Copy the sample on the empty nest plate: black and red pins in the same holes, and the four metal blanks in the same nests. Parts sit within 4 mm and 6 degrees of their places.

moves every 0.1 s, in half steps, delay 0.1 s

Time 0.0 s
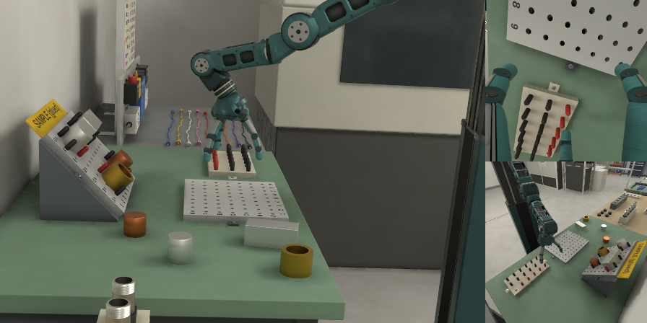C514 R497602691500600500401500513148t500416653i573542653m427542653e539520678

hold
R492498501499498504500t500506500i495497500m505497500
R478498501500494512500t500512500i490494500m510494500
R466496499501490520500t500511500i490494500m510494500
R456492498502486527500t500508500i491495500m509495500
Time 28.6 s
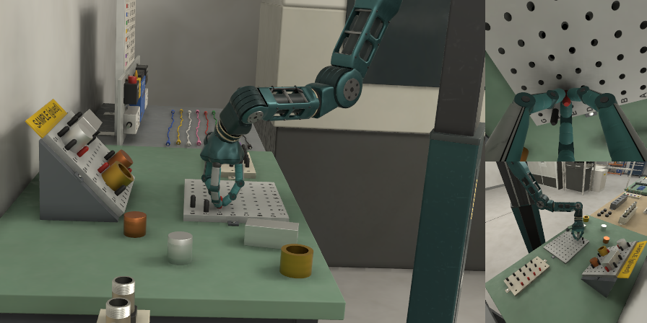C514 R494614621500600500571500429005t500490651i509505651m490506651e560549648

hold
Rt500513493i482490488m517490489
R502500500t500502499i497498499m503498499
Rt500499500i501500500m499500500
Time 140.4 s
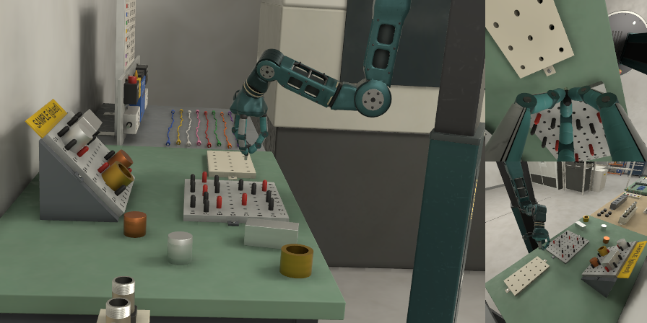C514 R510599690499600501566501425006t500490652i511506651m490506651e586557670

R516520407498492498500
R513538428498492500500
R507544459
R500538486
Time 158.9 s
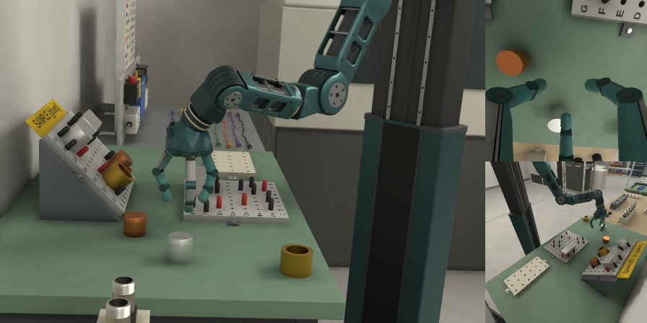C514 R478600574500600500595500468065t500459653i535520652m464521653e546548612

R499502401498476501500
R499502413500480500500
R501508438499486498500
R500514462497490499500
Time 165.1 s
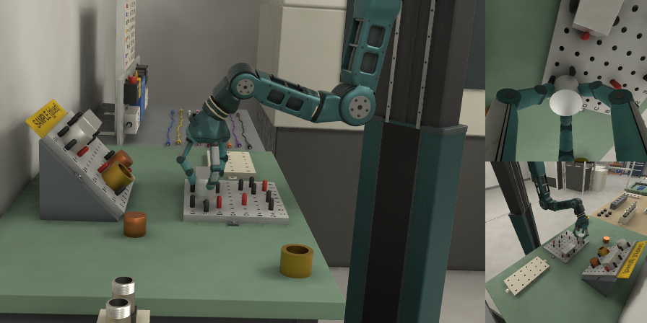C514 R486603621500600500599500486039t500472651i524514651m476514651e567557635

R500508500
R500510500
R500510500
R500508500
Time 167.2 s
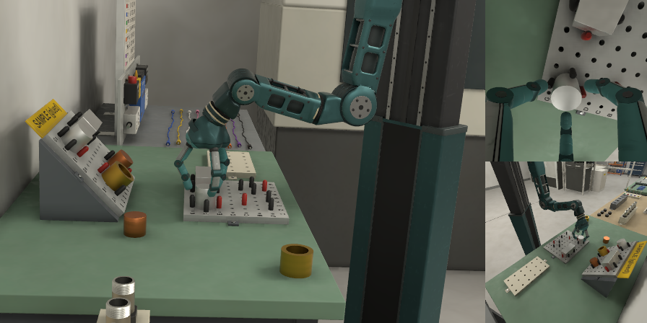C514 R486605621500600500599500485062t500461652i534520652m466520652e567557635

R451472446t500499500
R442486428
R442496420500498500500
R445498417
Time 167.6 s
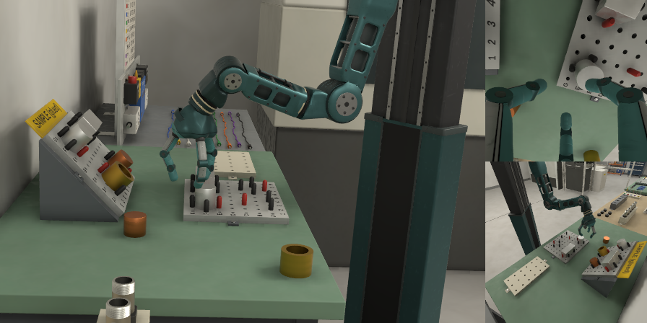C514 R477599611500600500599500485064t500459652i535520652m465520652e556555630

R445498417
R442498420498498501500
R438500428
R437508438
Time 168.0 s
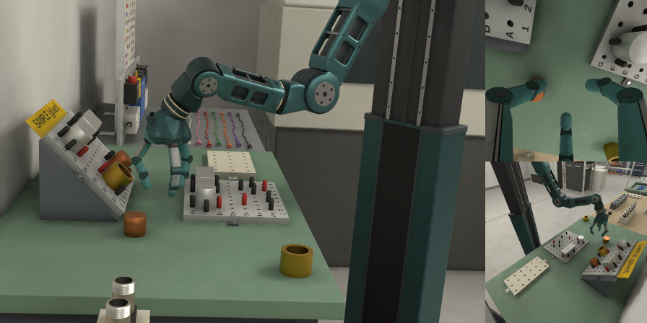C514 R464599593500600500599500487064t500459652i535520652m465520652e541548620

R444518453
R464526473501498502500
R485528491
R497518499498500501500
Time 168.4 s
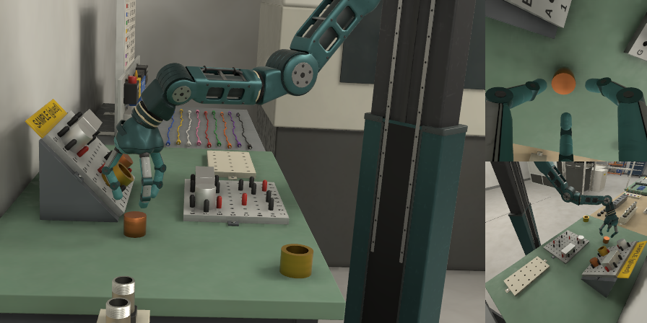C514 R453603582500600500599500488064t500459652i535520653m465520652e528538611

hold
hold
hold
hold
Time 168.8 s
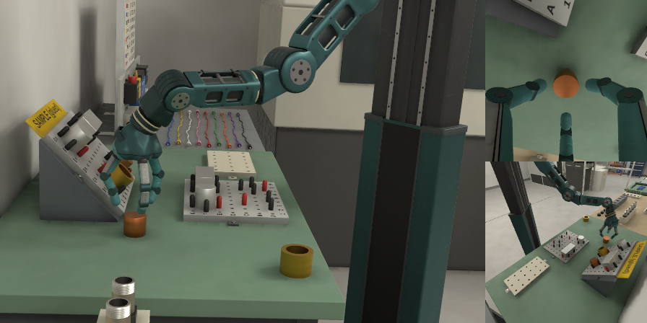C514 R452605582500600500599500488064t500459652i535520653m465520652e527537611

hold
R499516503
R499532503
R499534503
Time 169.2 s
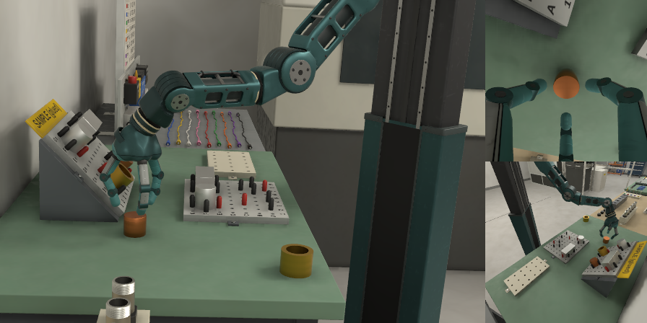C514 R452606582500600500599500488064t500459652i535520653m465520652e527537611

R500528500
R500516500
hold
R500500500
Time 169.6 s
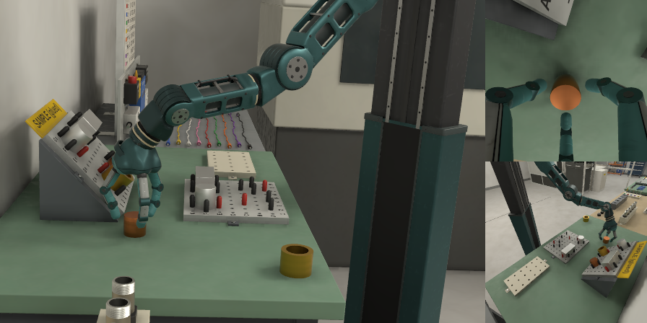C514 R452612582500600500599500488064t500459652i535520653m465520652e526535610

hold
hold
Rt500502500i498499500m502499500
Rt500508500i493496500m507496500
Rt500512500i490494500m510494500
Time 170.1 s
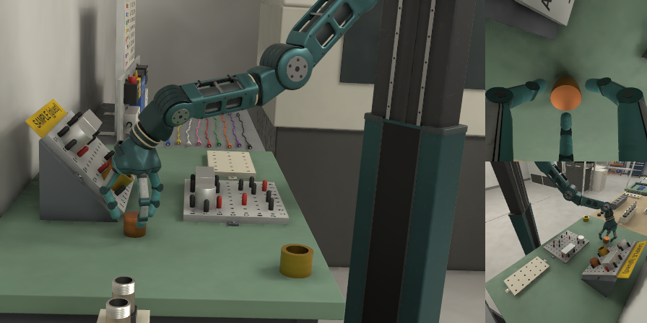C514 R452612582500600500599500488064t500460652i535520653m465520652e525535610

Rt500512500i490494500m510494500
Rt500503499i495497499m504497499
Rt500513494i483490492m517490492
Rt500526487i468482480m531482481
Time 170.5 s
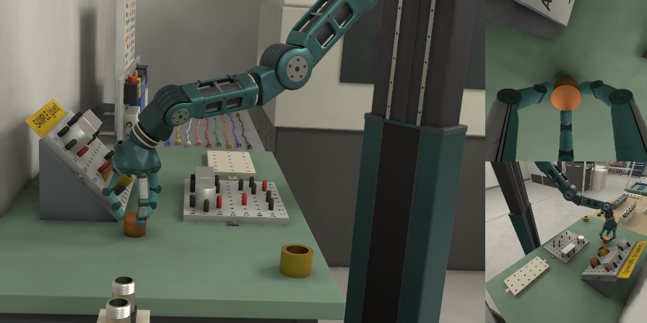C514 R452612582500600500599500488043t500470653i526515653m474515653e525535610

Rt500533482i461478471m538478472
Rt500532483i462478473m537479474
R502492499
R502482499
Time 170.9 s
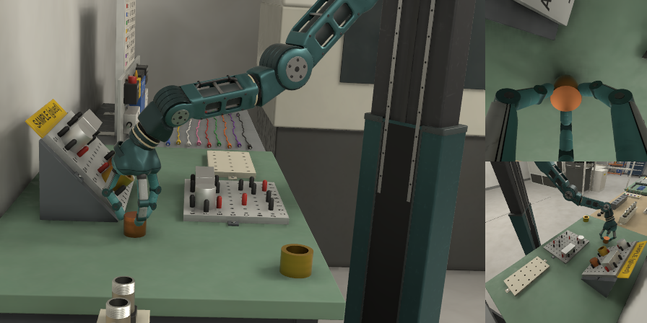C514 R452613582500600500599500488039t500472651i524514651m476514651e525535610

R497462499
R498442501
R504416507
R515406519500504500500
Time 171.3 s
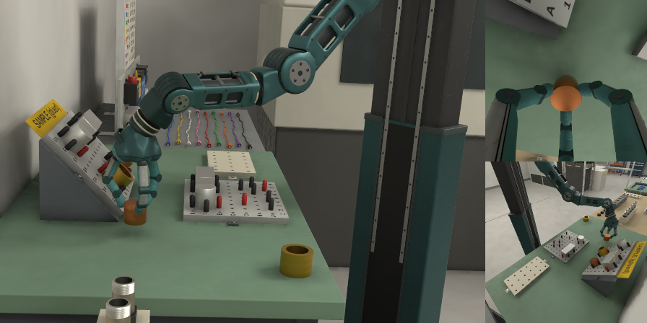C514 R452604582500600500599500488039t500472651i524514651m476514651e527537611

R536430546500512500500
R559466574500518500500
R570486588502522499500
R571492590502522499500
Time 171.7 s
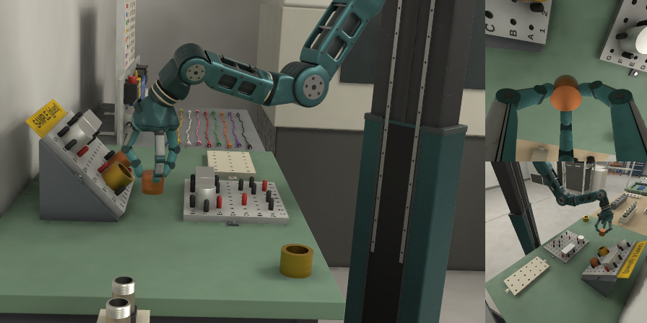C514 R462592594499600499598501478039t500472651i524514651m476514651e536545617

R571496590500522500500
R570498588500522500500
R570498588502522499500
R568498589502522499500
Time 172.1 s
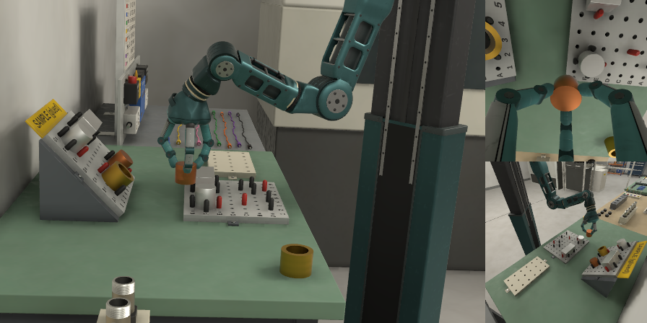C514 R477591614499600499592501462039t500472651i524514651m476514651e552553628

R568498589502522499500
R570498588502522499500
R570498588502522499500
R570498588502522499500
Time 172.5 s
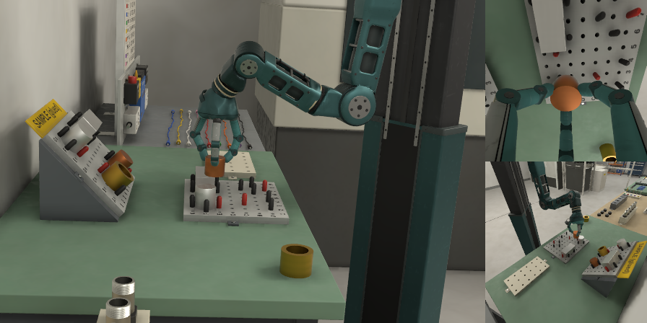C514 R492592633499600500585501447039t500472651i524514651m476514651e567557635

R570498588500522500500
R569498586500520500500
R562506579502520499500
R552518567502516499500
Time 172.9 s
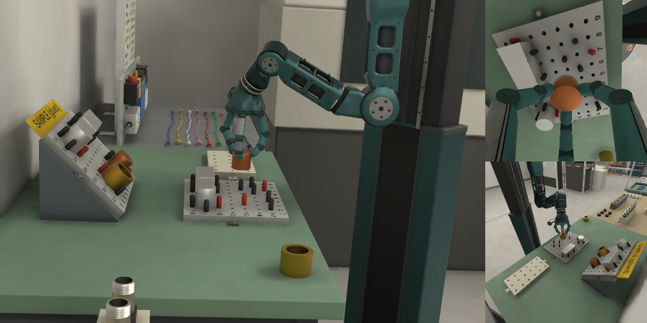C514 R508592652499600499575500434039t500472651i524514651m476514651e582557637

R534528542502510499500
R516532518
R503520505
Rm536478474
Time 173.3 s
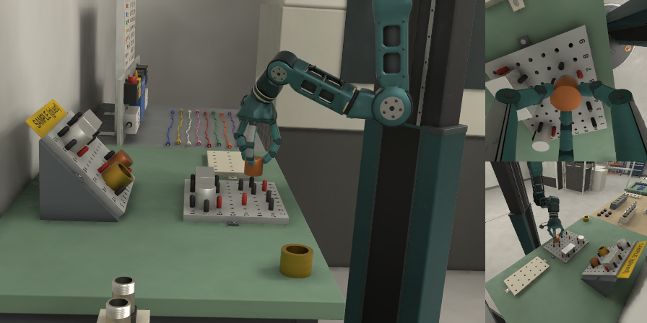C514 R514599660500600499571500429039t500472651i524514651m476514651e589556634

hold
Rm536478474
Rm536478474
R498498501m536478474
R498500504m536478474
R499504503m536478474
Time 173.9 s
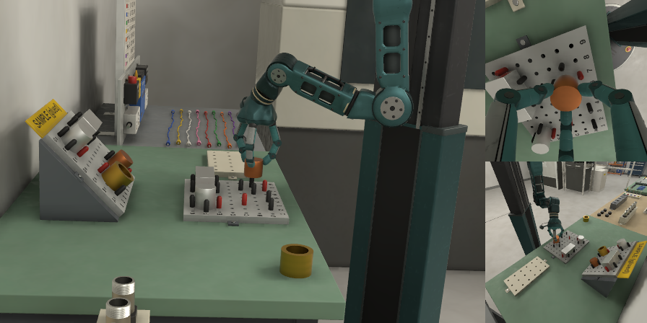C514 R514599660499600500571500429039t500472651i524514651m476514651e589556634

R500506500i463477474m536478474
R502506499i463477474m536477474
R502506499i463477473m536477473
R500506500i463477473m536477473
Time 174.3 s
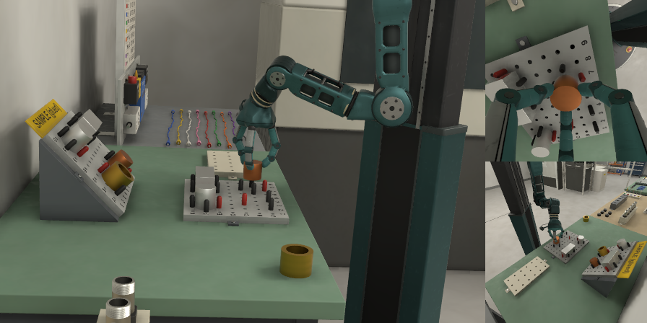C514 R513601660499600500571500429039t500472651i524514651m476514651e590556634

R500506500i463477473m536477473
R500506500i463477474m536477474
R503508501i463477474m536477474
R500506500i463477473m536477473
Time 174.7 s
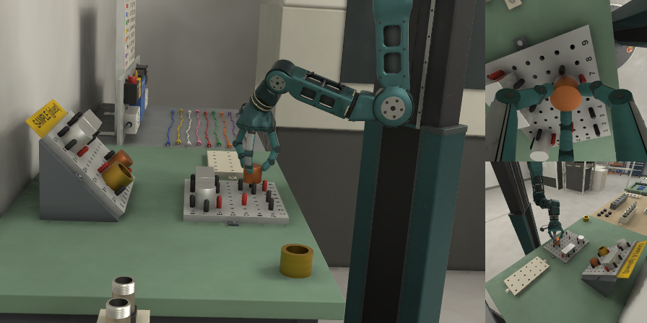C514 R513603660500600500571500429039t500472651i524514651m476514651e590556634

R500506500i463477473m536477473
R500506500i463477473m536477473
R502506499i464477474m536477474
R500506500i464477474m536477474
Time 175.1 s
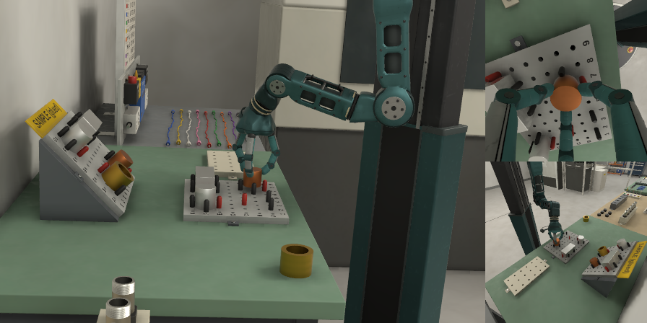C514 R514606661500600500571500429039t500472651i524514651m476514651e590556634

R500508500i463477473m536477473
R500506500i463477473m536477473
R500504500i464477473m536477473
R500502500i464477474m536477474
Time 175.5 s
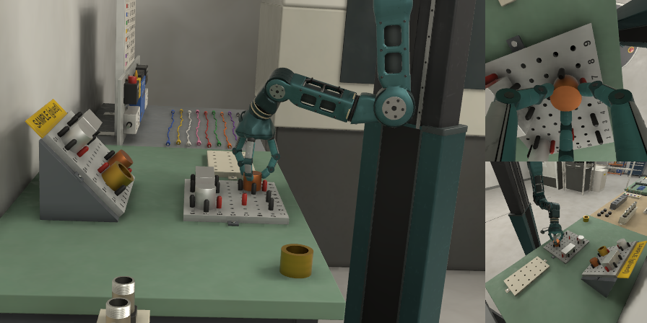C514 R514608661500600500571500429039t500472651i524514651m476514651e591556634

Ri464477474m536477474
Ri463477473m536477473
Ri463477473m536477473
R500500500t500524489i471481482m528481482
Rt500508497i489493496m511493496
R500498500t500499500i500500501m500500501
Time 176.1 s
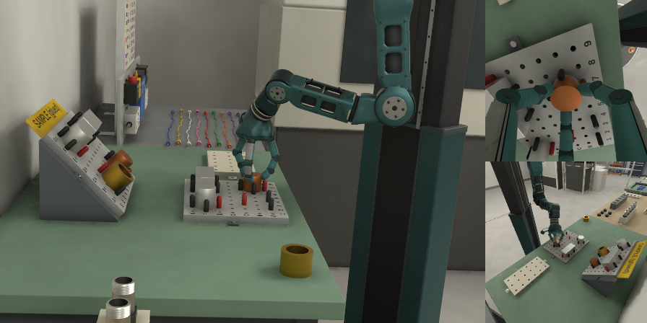C514 R514609661499600500571500429039t500472651i524514651m476514651e591556634

R500496500t500499500i501500500m499500500
Rt500499500i501501500m499501500
R500498500t500499500i501501499m499501499
R500496500t500494500i505503499m495503499
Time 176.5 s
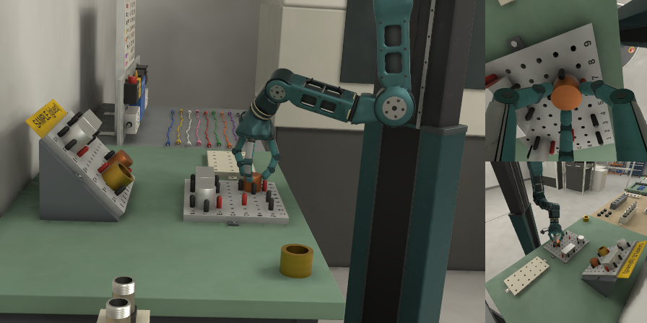C514 R513608661499600500571500429045t500469651i527516652m474515652e591556634

R502494499t500488501i511507500m489506500
R501490497t500485501i513508501m486508501
R501476490
R504466476
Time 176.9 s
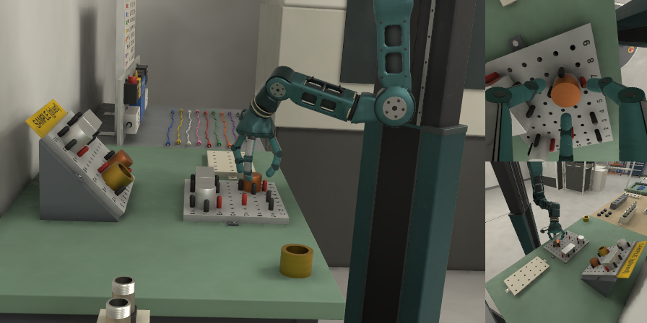C514 R514606660499600500571500429071t500456652i538522652m462522652e591556634

R511474446500496500500
R514486418500492500500
R516494402499490498500
R517498397499490498500
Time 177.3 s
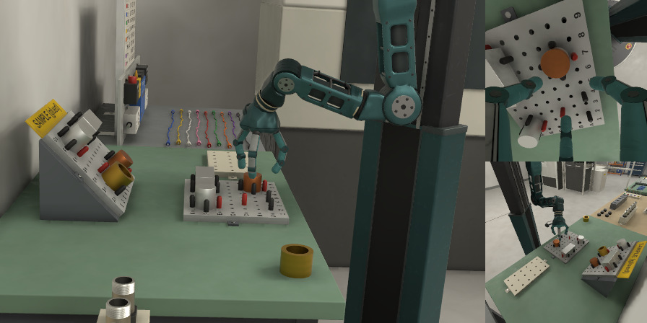C514 R516601646499600500574501432078t500453652i541524653m459524652e594556637

R517500397499490498500
R517500397499490498500
R516502395497490499500
R515502393497490499500
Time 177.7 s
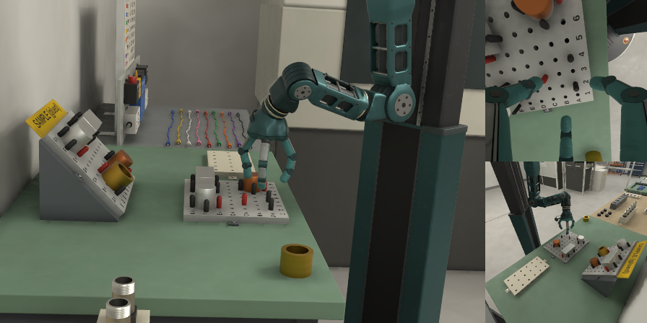C514 R520601624499600501579501438078t500453652i541524653m459524652e591556645

R516500395499490498500
R516500395499490498500
R516500395497490499500
R516500395497490499500
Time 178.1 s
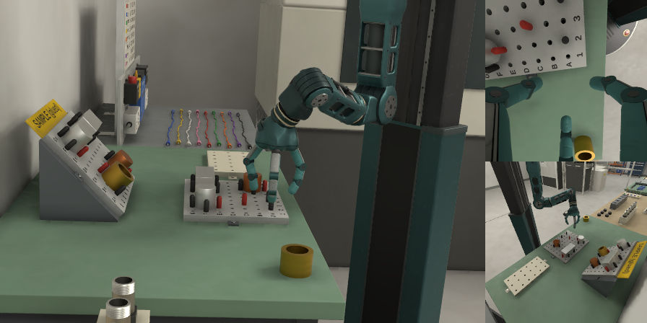C514 R523601601499600501583502444078t500453652i541524653m459524652e580557642

R516500395499490498500
R516500395498490497500
R516500395498490497500
R516500395499490498500
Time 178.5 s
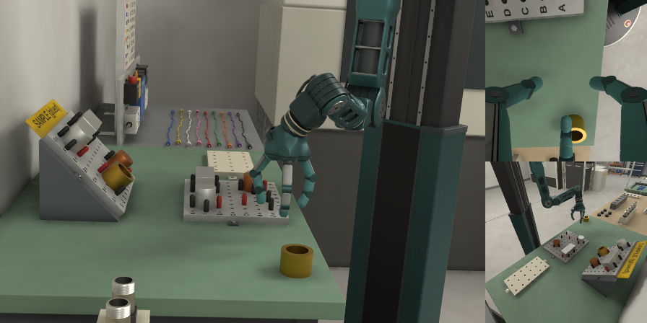C514 R527601578499600500587501451078t500453652i541524653m459524652e572557629

R516500395500490500500
R517500399500490500500
R515502408497492499500
R514504418497492499500
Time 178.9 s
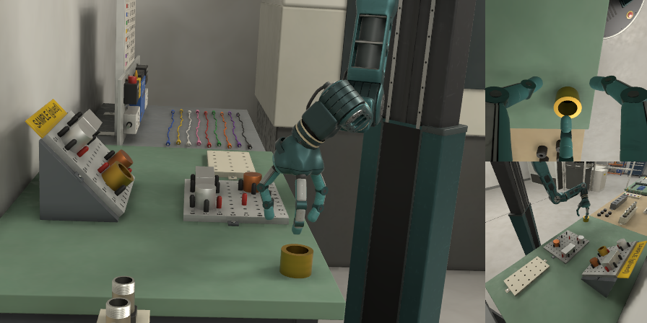C514 R531601555499600501590501457078t500453652i541524653m459524652e568553611

R510512441
R505518466
R501514487497498499500
hold
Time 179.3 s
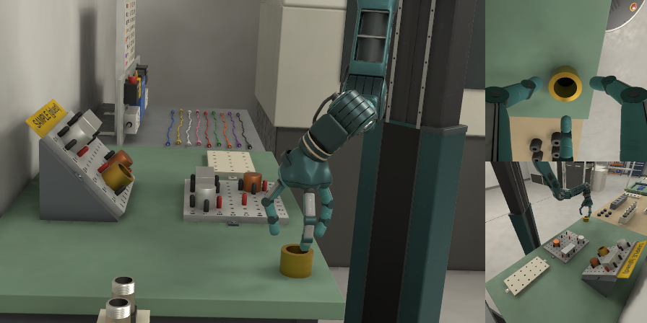C514 R533604544499600500592501460078t500453652i541524653m459524652e566549601

hold
R500500500500500500500
R500500500
R500502500
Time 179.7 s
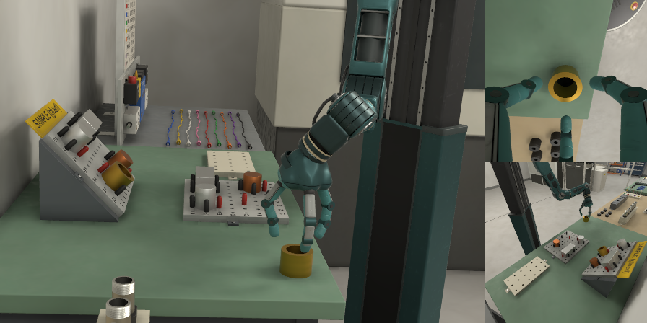C514 R533604544500600500592500461078t500453652i541524653m459524652e566549601

R498512501
R499526503
R499534503
R500538500
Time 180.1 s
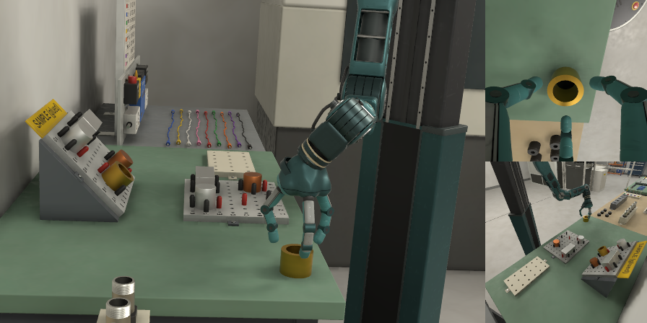C514 R533608544500600500592500461078t500453652i541524653m459524652e566549601

R499532498
R500524500
R500514500
hold
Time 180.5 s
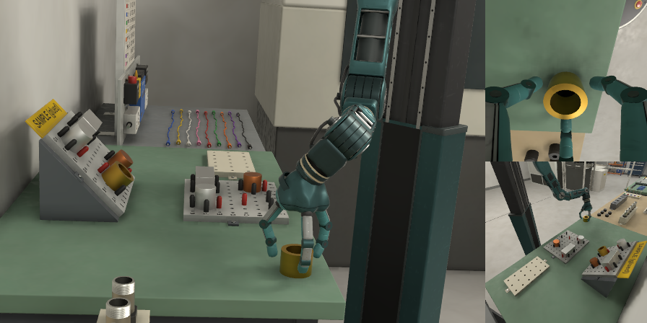C514 R532615544500600500592500461078t500453652i541524653m459524652e566549600

hold
hold
Rt500506500i495497500m505497500
Rt500511500i490494500m510494500
Rt500512500i489494500m510494500
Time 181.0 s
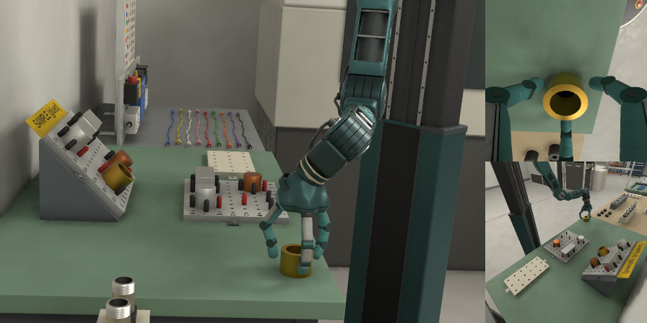C514 R532615544500600500592500461072t500456653i539522653m461522652e566548600

Ri493496500
Rt500509498i489494497m511494497
Rt500521492i474485488m525486489
Rt500533484i462478476m537479477
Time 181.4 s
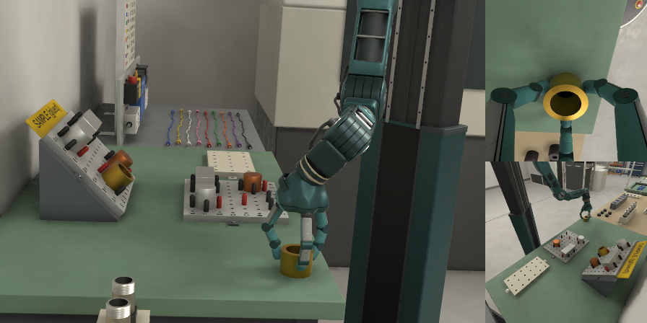C514 R532615544500600500592500461053t500464653i530518652m471517652e566549600

Rt500532485m535480478
R500494500t500530487i464479479m534480480
R500488500
R500476500i465479479
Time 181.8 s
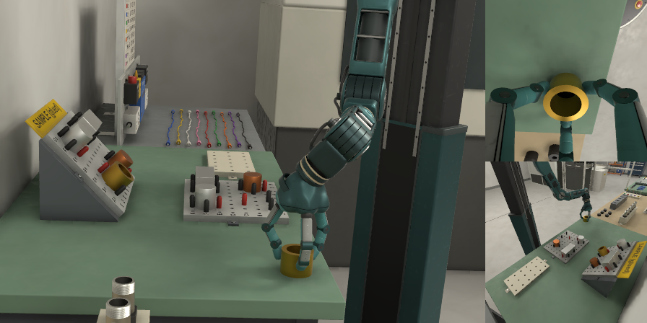C514 R532615544500600500592500461051t500466652i530517652m471516651e566549601

R500458500t500529487m533481481
R498440511500502500500
R494430532500504500500
R491442560500510500500
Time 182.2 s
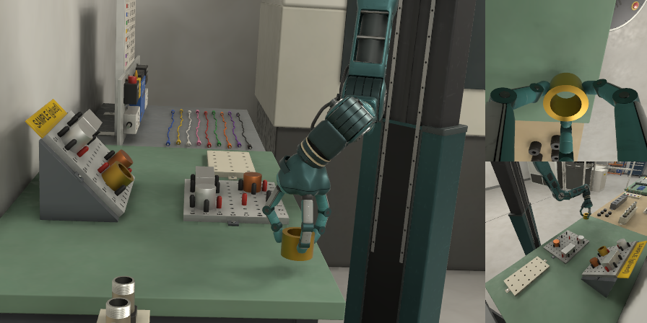C514 R532605546500600500592500460051t500466652i530517652m471516651e566549602

R485468585500514500500
R483490601502516499500
R483496603502516499500
R483498603501518502500
